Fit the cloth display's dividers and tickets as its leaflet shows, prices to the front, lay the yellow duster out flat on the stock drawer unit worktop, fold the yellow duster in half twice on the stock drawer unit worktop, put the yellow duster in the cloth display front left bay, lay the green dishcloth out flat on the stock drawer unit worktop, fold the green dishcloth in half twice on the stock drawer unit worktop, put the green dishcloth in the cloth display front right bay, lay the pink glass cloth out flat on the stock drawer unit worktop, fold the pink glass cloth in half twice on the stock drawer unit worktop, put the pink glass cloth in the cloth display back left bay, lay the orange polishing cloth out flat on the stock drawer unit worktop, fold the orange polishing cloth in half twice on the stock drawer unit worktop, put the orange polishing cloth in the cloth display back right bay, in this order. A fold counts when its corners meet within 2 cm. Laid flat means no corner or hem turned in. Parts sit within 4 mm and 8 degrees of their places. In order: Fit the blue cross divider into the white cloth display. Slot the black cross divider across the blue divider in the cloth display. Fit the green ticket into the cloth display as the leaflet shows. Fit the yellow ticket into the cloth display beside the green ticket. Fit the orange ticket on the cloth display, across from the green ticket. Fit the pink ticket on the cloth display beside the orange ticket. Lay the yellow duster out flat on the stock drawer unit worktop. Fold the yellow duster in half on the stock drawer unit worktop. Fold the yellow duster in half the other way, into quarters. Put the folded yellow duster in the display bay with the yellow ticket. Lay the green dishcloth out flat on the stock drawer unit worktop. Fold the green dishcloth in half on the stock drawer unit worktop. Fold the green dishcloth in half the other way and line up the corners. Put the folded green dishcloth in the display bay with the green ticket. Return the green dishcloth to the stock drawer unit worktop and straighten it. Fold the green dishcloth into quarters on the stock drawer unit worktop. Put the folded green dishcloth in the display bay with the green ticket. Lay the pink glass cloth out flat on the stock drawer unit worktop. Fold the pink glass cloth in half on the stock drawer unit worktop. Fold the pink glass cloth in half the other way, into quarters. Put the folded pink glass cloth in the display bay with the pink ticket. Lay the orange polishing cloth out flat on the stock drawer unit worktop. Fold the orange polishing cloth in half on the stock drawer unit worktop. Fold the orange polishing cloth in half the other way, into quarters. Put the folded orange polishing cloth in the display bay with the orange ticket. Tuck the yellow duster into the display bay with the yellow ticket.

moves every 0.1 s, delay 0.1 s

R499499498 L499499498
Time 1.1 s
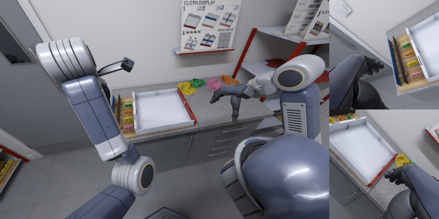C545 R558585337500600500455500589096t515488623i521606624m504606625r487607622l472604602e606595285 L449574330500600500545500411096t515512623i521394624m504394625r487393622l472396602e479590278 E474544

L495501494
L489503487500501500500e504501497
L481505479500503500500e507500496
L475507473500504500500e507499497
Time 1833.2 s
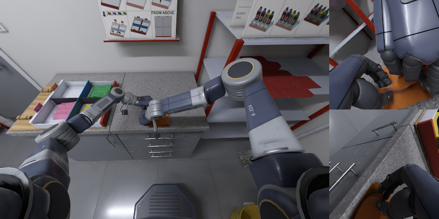C552 R481652344529586542405531502007t515536624i524558625m507558625r490540564l479539558e555555318 L480654365533594506407534484015t515468624i523438625m506438625r490459562l479461558e409598293 E500552

R496498499t500488500i500511500m500511500r500500502l500500501 L496499499t500509500i500492500m500492500
R497499498t500490500i500509500m500509500 L496498499r500500502l500500501
R498496499 L497496499t500505500r500500502
R498493499m500503500 L498493499
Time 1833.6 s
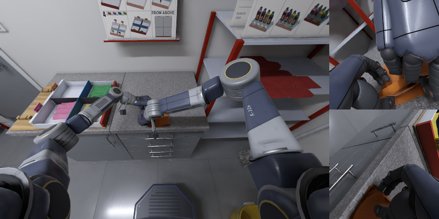C552 R479652344529586542405531501028t515525624i524569625m507569625r490540566l479539559e554555318 L479653366533594506407534484030t515476624i523431625m506431625r490459564l479461559e409598292 E500552

R498490499 L498489499r500500502e495494502
R498487498e499492499 L499486498e494493502
R499484499e500489499 L499484498e495493501
R499482499 L499482499e495492502
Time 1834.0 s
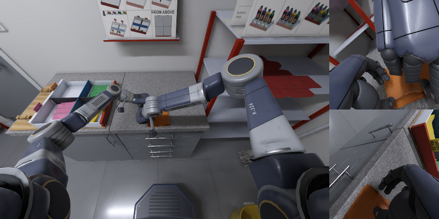C552 R478646344528586542405531501032t515523624i524570625m507570625r490540566l479539559e553552318 L478648365533594506407534484032t515477624i523430625m506430625r490459566l479461559e407596292 E500552

R499483499 L499482499e495492502
R499484499 L499484499e496493501
R500490498 L499490499
hold
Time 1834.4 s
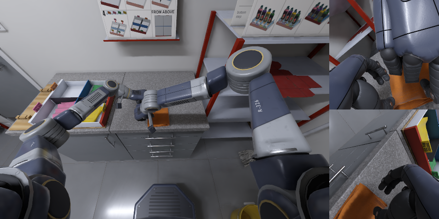C552 R477639344529586542405531501032t515523624i524570625m507570625r490540566l479539559e554547317 L476641366533594506407534484032t515477624i523430625m506430625r490459566l479461559e404592292 E500552

hold
hold
R504498499499503502500 L500499497501498500500
R507497499498505505500i500501500 L498498496501495499500
R511496499498507508500t500504500i499499500m500498500r500500499 L496497495500493499500
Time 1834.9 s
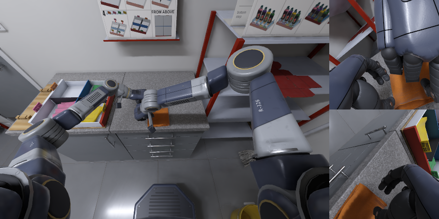C552 R478639344528587540404529504032t515523624i524571625m507570625r490540566l479539559e557547317 L476640365533594507408534482032t515477624i523430625m506430625r490459566l479461559e402593290 E500552

R514496498497509509500t500501500m500500501r500501500 L495496494500491499500
R515496498496510510500t500505499m500498499r500500499 L495496494500490499500
R514496498496510510500t500499500i500502500m499500500r500500501e526502496 L495497495500490499500t500499500i500501500m500501500
R514496499497510510500i501500500e524502496 L495497495501491499500
